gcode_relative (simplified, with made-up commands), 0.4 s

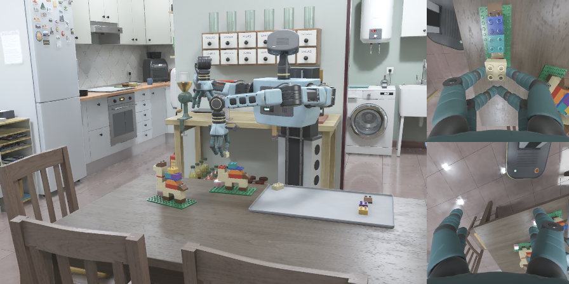R 292 -321 333, 0 0 -100, 0 100 0, 112, tips 19 -66 131, 19 66 131, -19 66 131, -19 -66 131. L 509 -32 172, -1 1 -100, 95 31 -1, 24, tips 18 17 131, 19 -23 131, -19 -6 127, -19 4 127. Camera 1880 1183 609, -72 -66 -21, -67 74 -2

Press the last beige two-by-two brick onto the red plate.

T1 G91 G1 X-0.1 Y0.4 Z0.1
T2 G91 G1 X1.5 Y-4.3 Z-23.9 A0.0 B0.0 C0.7 S9.6
